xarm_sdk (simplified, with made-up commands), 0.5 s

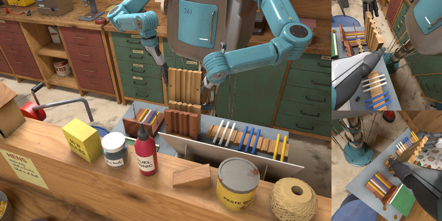R 399 -66 258, 20 -52 -83, -21 81 -55, 27, tips 55 104 74, 27 143 97, 4 149 108. L 316 256 262, -77 33 -55, -8 80 59, 29, tips 55 -104 74, 26 -143 98, 4 -153 102. Base. Camera 1099 591 835, -59 -49 -64, -59 80 -6
right.set_servo_cartesian([398.9, -66.0, 258.3, -146.3, 2.9, -163.6])
right.set_gripper_position(239)
right.move_thumb(55.2, 103.8, 74.1)
right.move_index(26.7, 143.0, 97.1)
right.move_middle(3.9, 148.5, 108.0)
left.set_servo_cartesian([316.1, 256.1, 262.0, 133.1, -36.0, -142.0])
left.set_gripper_position(254)
left.move_thumb(55.4, -104.2, 74.1)
left.move_index(26.0, -142.6, 97.6)
left.move_middle(4.2, -153.2, 102.0)
base.move(0.0, 0.0, 0.0)

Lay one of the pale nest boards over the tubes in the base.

right.set_servo_cartesian([412.6, -101.7, 289.3, -147.3, 12.9, -164.0])
right.set_gripper_position(296)
right.move_thumb(55.3, 103.8, 74.0)
right.move_index(26.8, 143.0, 97.1)
right.move_middle(5.3, 162.2, 85.8)
left.set_servo_cartesian([327.5, 211.3, 292.7, 141.7, -17.4, -146.2])
left.set_gripper_position(299)
left.move_thumb(55.4, -104.3, 74.0)
left.move_index(29.0, -148.6, 90.6)
left.move_middle(4.9, -157.0, 97.2)
base.move(-0.1, 0.0, 0.0)
